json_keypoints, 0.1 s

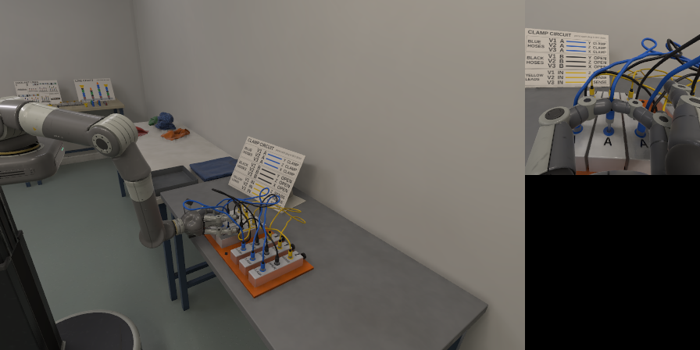R 702 -147 973, 98 18 -2, 18 -98 0, 0, tips 0 -14 158, 30 94 176, 0 8 160, -30 95 176. Base. Camera 405 -1163 1619, 39 83 -41, 91 -41 3
{"arm": {"points": [584.4, -168.8, 975.3, 700.6, -137.6, 973.1, 704.2, -157.2, 973.2], "thumb": [0.0, -13.7, 158.2], "index": [30.3, 94.4, 175.8], "middle": [0.0, 8.1, 160.4], "ring": [-30.3, 94.7, 176.3]}, "base": [0.0, 0.0, 0.000]}

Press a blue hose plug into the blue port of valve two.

{"arm": {"points": [578.2, -169.6, 974.7, 694.4, -138.0, 971.5, 698.0, -157.7, 971.5], "thumb": [0.0, 2.4, 147.8], "middle": [0.0, -16.8, 142.0], "ring": [-30.3, 95.3, 175.8]}, "base": [-0.1, 0.0, -0.001]}
